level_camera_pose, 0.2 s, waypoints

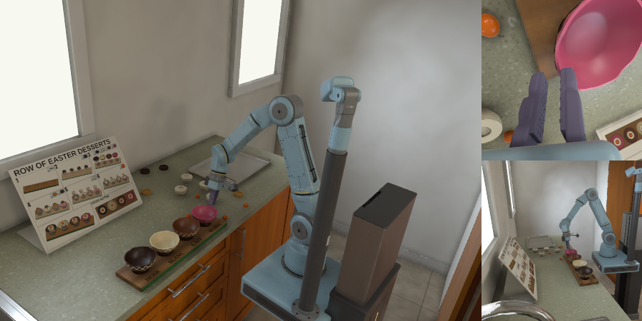R -56 800 1269, -17 92 -34, -45 -38 -81, 14. Base. Camera 884, 3 43 90, 100 -7 0
R486700567483592466455462419014 B500500500

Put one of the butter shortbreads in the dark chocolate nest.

R489699573486594468450466420014
